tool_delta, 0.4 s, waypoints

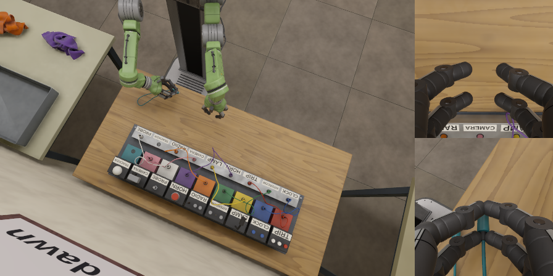R -179 1149 547, 69 72 7, 10 0 -99, 0, tips 18 -4 145, 18 5 146, -18 8 145, -18 -10 146. L 33 1073 406, 0 100 0, 91 0 -41, 24, tips 18 20 147, 18 -20 147, -18 -20 147, -18 20 147. Base. Camera 1237, 0 97 25, 100 0 0

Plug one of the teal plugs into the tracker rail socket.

R605495380471508528500t500525484i500464473m500466478r500535477 L500500500500500500501t500500500i500501500m500500500r500501500 B500500500
